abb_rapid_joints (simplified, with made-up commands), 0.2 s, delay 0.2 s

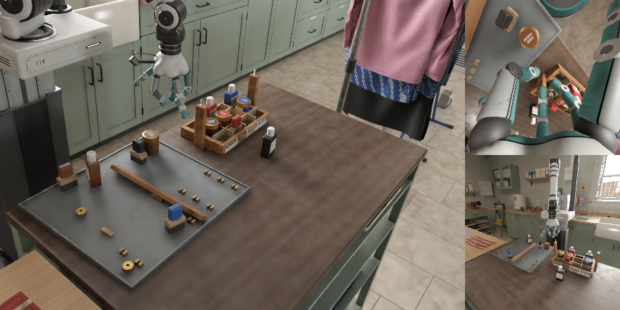R joints -23 19 126 1 35 -56, 440 168 1049, 0 1 -100, 19 98 1, 27, tips 0 -21 146, 113 -37 129, 13 17 147, -12 17 147, -110 -36 132. Torso joints 822. Base. Camera 1215 -725 1683, -43 70 -57, 82 57 9
MoveAbsJ [-23.5,18.8,126.3,0.7,34.8,-56.0], v10, fine, tool0;
g_MoveTo 26.7;
Set_thumb [0.0,-21.4,146.3];
Set_index [112.8,-36.8,129.0];
Set_middle [12.7,17.0,146.7];
Set_ring [-12.4,17.4,146.8];
Set_little [-110.3,-35.8,131.6];
Set_torso [821.9];
Set_base [0.0,0.0,0.0];

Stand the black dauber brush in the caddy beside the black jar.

MoveAbsJ [-10.5,20.5,132.9,-0.3,26.7,-78.4], v300, fine, tool0;
Set_thumb [0.0,-21.5,146.3];
Set_index [113.2,-36.6,128.7];
Set_middle [13.0,17.2,146.9];
Set_ring [-12.2,17.6,146.4];
Set_little [-113.8,-36.8,128.0];
